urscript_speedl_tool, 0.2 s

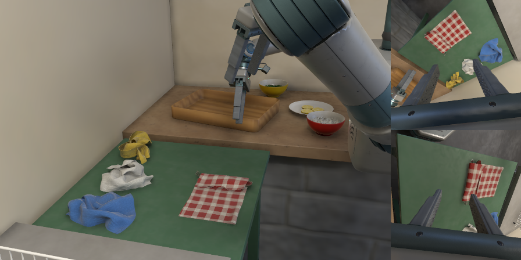R 132 534 1341, -16 82 -55, -23 -57 -79, 60. L 101 253 934, -27 92 30, -72 2 -69, 72. Base. Camera 694, -2 39 92, 100 4 0

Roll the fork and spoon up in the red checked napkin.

speedl(in_tool([0.000, -0.002, -0.001, 0.00, 0.00, 0.00]), a=5) # right
rq_move(136) # right
speedl(in_tool([-0.024, -0.069, 0.201, -0.10, 0.26, -0.28]), a=5) # left
rq_move(111) # left
set_base([0.000, 0.000, 0.00])
